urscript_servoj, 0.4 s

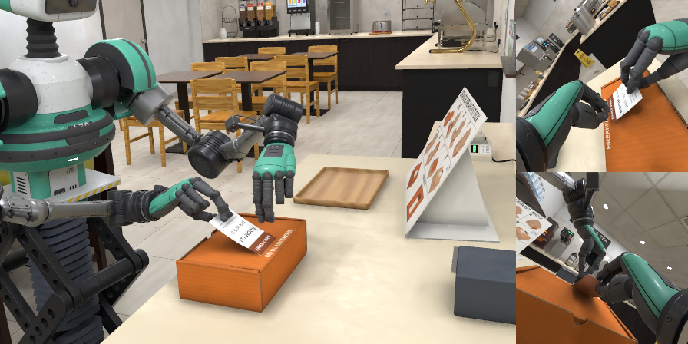R joints 74 34 -111 120 -43 -88 109, 481 1 126, 86 16 -48, 47 7 88, 0, tips 15 40 124, 24 51 125, 5 50 124, -10 43 56, -22 41 51. L joints 46 15 -22 88 62 -84 -38, 551 43 124, 7 -16 -98, -33 93 -18, 0, tips 15 -42 124, 24 -50 125, 5 -50 125, -10 -41 60, -22 -41 54. Torso joints 286. Base. Camera 1074 -770 495, -53 80 -28, 84 54 -5
servoj([1.2830, 0.5908, -1.9459, 2.1024, -0.7499, -1.5400, 1.8985]) # right
rq_move(255) # right
set_thumb([0.015, 0.040, 0.124]) # right
set_index([0.024, 0.051, 0.125]) # right
set_middle([0.005, 0.050, 0.124]) # right
set_ring([-0.010, 0.043, 0.056]) # right
set_little([-0.022, 0.041, 0.051]) # right
servoj([0.8083, 0.2616, -0.3915, 1.5341, 1.0738, -1.4746, -0.6656]) # left
rq_move(255) # left
set_thumb([0.015, -0.042, 0.124]) # left
set_index([0.024, -0.050, 0.125]) # left
set_middle([0.005, -0.050, 0.125]) # left
set_ring([-0.010, -0.041, 0.060]) # left
set_little([-0.022, -0.041, 0.054]) # left
set_torso([0.286])
set_base([0.000, 0.000, 0.0000])

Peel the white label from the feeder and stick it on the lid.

servoj([1.2789, 0.5931, -1.9406, 2.1096, -0.7301, -1.5347, 1.8924]) # right
set_thumb([0.017, 0.050, 0.120]) # right
set_index([0.022, 0.045, 0.122]) # right
set_middle([0.005, 0.042, 0.119]) # right
set_ring([-0.010, 0.042, 0.056]) # right
set_little([-0.021, 0.041, 0.052]) # right
servoj([0.7791, 0.2240, -0.4337, 1.4959, 1.0325, -1.4006, -0.6838]) # left
set_thumb([0.015, -0.045, 0.123]) # left
set_index([0.023, -0.049, 0.125]) # left
set_middle([0.005, -0.049, 0.124]) # left
set_little([-0.020, -0.040, 0.054]) # left
set_base([0.000, 0.000, -0.0004])
